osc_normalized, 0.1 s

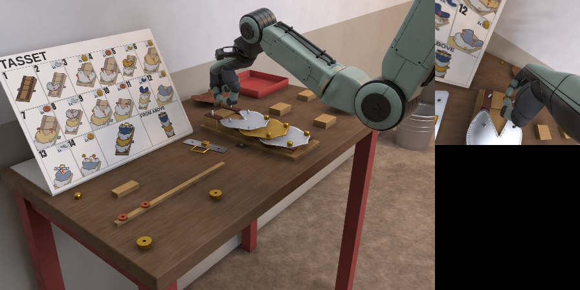R 651 47 866, 1 0 -100, 98 -20 1, 0, tips 22 41 129, 25 67 132, 8 53 79, -13 51 70. Base. Camera -190 783 1277, 69 -58 -43, -65 -76 -1

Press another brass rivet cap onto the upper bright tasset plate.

[-0.146, 0.011, 0.024, 0.000, 0.000, 0.000, 1.00, 0.005, 0.006, -0.006, 0.003, -0.006, -0.006, 0.000, 0.002, -0.009, 0.000, 0.007, -0.006, 0.000, 0.000, 0.000]
